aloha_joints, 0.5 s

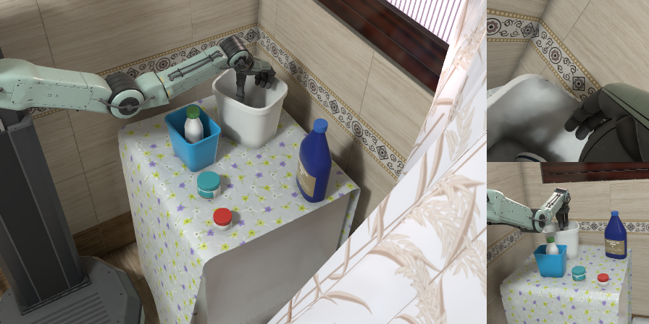R joints -89 54 47 16 -68 -26, 31 798 192, 0 0 -100, -39 92 0, 84, tips 19 5 149, 27 108 150, 5 108 150, -16 108 145. Torso joints 736. Camera 1238 19 1374, -58 36 -73, 51 86 2
[-1.546, 0.940, 0.829, 0.272, -1.182, -0.455, 0.73, 0.019, 0.005, 0.149, 0.027, 0.108, 0.150, 0.005, 0.108, 0.150, -0.016, 0.108, 0.145, 0.736]

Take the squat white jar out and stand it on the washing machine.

[-1.547, 0.940, 0.825, 0.272, -1.178, -0.456, 0.73, 0.020, 0.005, 0.149, 0.027, 0.108, 0.150, 0.005, 0.108, 0.150, -0.016, 0.109, 0.145, 0.684]
